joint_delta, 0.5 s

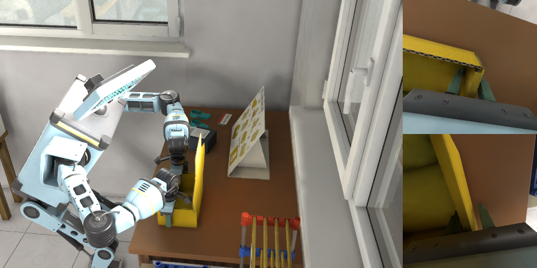R joints 110 60 -75 117 85 -96 -121, 466 -290 27, -1 0 -100, -6 -100 0, 36. L joints 127 1 -95 85 94 -86 -98, 479 -69 33, 0 1 -100, 3 100 1, 32. Torso joints 296. Base. Camera 670 -1514 1253, -5 83 -55, 100 6 -1

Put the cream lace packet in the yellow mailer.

R585486556489592402515500 L585524553502574432505541 B500500500
